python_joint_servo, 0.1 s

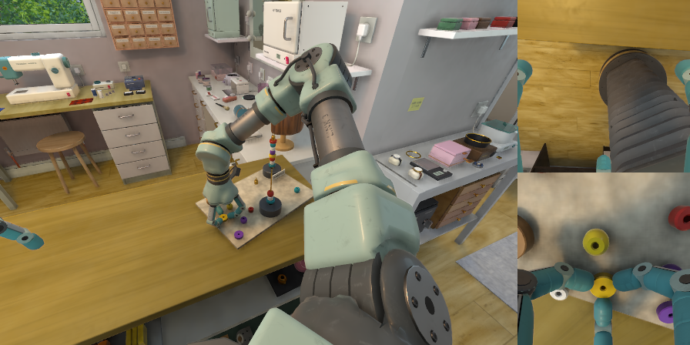R joints -50 124 18 107 -92 58 39, 427 -424 12, 0 0 -100, -93 37 0, 21, tips 0 -19 133, 16 9 133, -17 9 133. L joints 113 14 -86 91 -109 121 -52, 452 8 263, 0 0 -100, 0 -100 0, 142, tips 0 82 147, 71 -41 147, -71 -41 147. Torso joints 303. Head -57 36. Camera 73 -75 533, 44 -68 -59, -83 -55 0
right.servo_j([-0.869, 2.172, 0.317, 1.864, -1.605, 1.019, 0.673])
right.gripper.move(0.021)
right.move_thumb(0.000, -0.019, 0.133)
right.move_index(0.016, 0.009, 0.133)
right.move_middle(-0.017, 0.009, 0.133)
left.servo_j([1.973, 0.239, -1.509, 1.594, -1.903, 2.118, -0.903])
left.gripper.move(0.142)
left.move_thumb(0.000, 0.082, 0.147)
left.move_index(0.071, -0.041, 0.147)
left.move_middle(-0.071, -0.041, 0.147)
torso.move(0.303)
head.move(-0.988, 0.624)

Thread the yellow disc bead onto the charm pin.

right.servo_j([-0.871, 2.172, 0.318, 1.863, -1.605, 1.018, 0.673])
right.gripper.move(0.006)
right.move_thumb(0.000, -0.015, 0.130)
right.move_index(0.011, 0.007, 0.129)
right.move_middle(-0.012, 0.006, 0.129)
left.servo_j([1.973, 0.238, -1.510, 1.593, -1.903, 2.118, -0.903])
